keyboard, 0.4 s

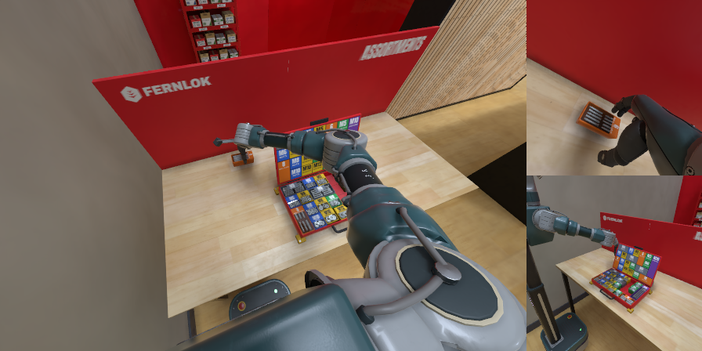R -91 622 555, 2 100 -3, -17 3 98, 74, tips 15 2 125, 24 91 125, 6 91 125, -10 40 66, -21 39 60. Base. Head -20 55. Camera 711, 0 82 57, 100 0 0

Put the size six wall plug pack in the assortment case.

> a18 f16 w20 i1 q5 j1
